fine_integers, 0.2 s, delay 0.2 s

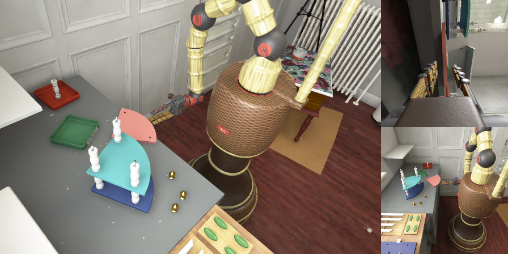R 357 -289 765, 100 -7 -1, 1 0 100, 43. Base. Camera 997 371 1628, -59 -41 -70, -67 73 14
35683,-28934,76544,12431,11640,11515,4276,0,0,0

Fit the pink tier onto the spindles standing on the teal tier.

39025,-29086,76679,12466,11575,11591,4276,5,0,0
